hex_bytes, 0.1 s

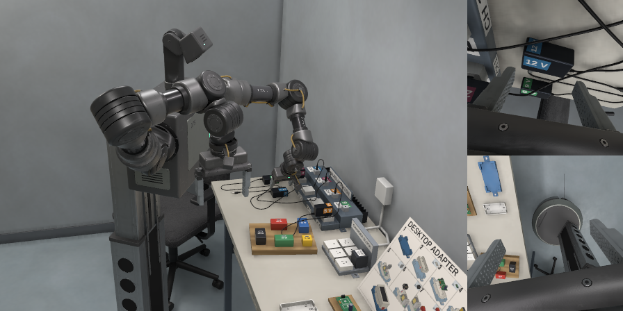R -18 678 1179, 0 100 0, -93 0 -37, 110. L 218 1114 2042, -15 82 55, -96 0 -27, 75. Base. Camera 1179, 1 43 90, 100 -1 0

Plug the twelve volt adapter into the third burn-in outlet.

80080080080080080000081180982D8197FE824540800800800
